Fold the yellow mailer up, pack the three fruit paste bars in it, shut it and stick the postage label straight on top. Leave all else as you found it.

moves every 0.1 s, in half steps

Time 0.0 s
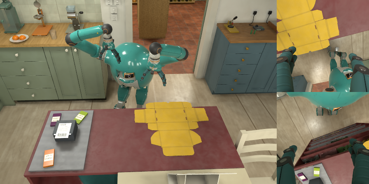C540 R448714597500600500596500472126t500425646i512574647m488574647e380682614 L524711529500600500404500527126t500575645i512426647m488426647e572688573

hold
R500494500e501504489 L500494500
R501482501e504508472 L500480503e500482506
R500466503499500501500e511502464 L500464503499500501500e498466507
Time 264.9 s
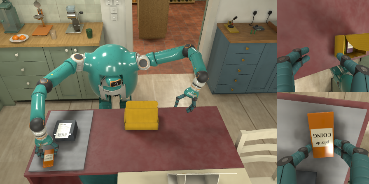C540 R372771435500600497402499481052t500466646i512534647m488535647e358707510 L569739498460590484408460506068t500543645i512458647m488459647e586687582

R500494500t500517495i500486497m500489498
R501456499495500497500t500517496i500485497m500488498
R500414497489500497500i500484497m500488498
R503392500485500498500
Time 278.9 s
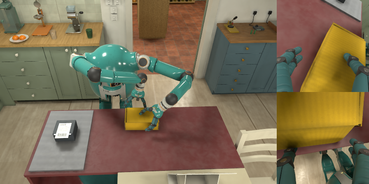C540 R494769529480597487402480501126t500426646i512574646m488574646e436691518 L510759487433574493465477591104t500562646i512440647m488440647e584725557

R498484486 L503506503513502502500
R499470477t500502501 L504500504525502507500t500498500
R499462472 L504490504532500512500
R500462476t500499500 L504486504533500513500t500501500
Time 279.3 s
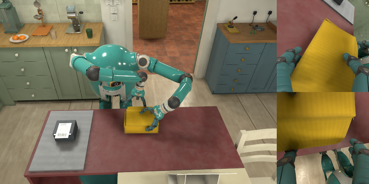C540 R494763526479597487402479501126t500428647i512574646m488574646e435689518 L510758488428569507468458585104t500559646i512440647m488436646e582726553

R500460479 L505486506533500513500m500503500
R498460480t500499499 L507488507535500512500m500507501
R500460479t500499499 L505490509538500512500t500499500m500506502
R500462476 L504492510536500513500t500494500i500504500m500511503
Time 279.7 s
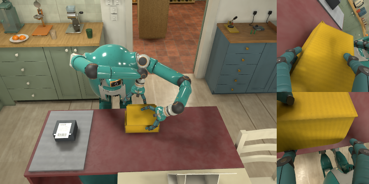C540 R494754523479597487402479500126t500426646i512574646m488574646e433685518 L512754489422559522473436572110t500561646i512440647m488428644e579729548

R499472466t500498499 L501496510524502508500t500488501i500508501m500516504
R498482459 L500504508510502502500t500481501i500513501m500523505
R499490463 L498510513496502496500t500478501i500513501m500526505
R501498480 L495512515485500492500t500482501i500509501m500524505
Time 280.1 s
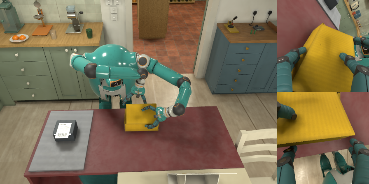C540 R494752517479597487402479500126t500426646i512574646m488574646e432684518 L512754490422557524473434570084t500547647i512453648m488438646e578729547

R500500494t500499499 L495510515481500490500t500491500i500503500m500517503
L496508514482502492500t500501500i500498500m500509501
R499498501t500498499 L495508512482502492500t500504499i500496499m500507500
R500498503 L495510510483500493500
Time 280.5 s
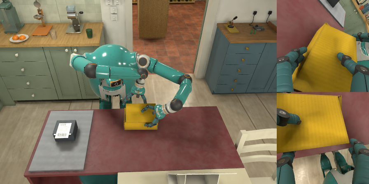C540 R494752518479597487402479501126t500425645i512574646m488574646e432684518 L511755492425564516470445578080t500546646i512452648m488445647e581728551

L497508508488500495500i500499499
Rt500499500 L500506506
hold
Lt500502500
R500498497 Lt500503500i500499500
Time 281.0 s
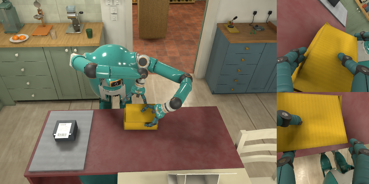C540 R494752518479597487402479501126t500425645i512574646m488574646e432684518 L511756492425565514469448580080t500546646i512452647m488446647e582727553

R500496506 L500508506493502495500e506490510
R499494517 L497510508486502494500m500502500
R498490528 L497512508479500492500i500499500
R501488537t500501500 L497512508478500490500
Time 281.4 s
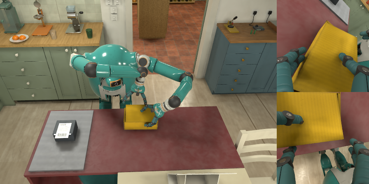C540 R493750522479597487402479502126t500424645i512574646m488574646e432683518 L510757493428569508468457584083t500549646i512451647m488447647e583725556

R502484536 L498510507478500490500
R500484527 L497510505479500492500
R499490514 L498506504486500496500t500501500
Lt500511500i500490500m500494500
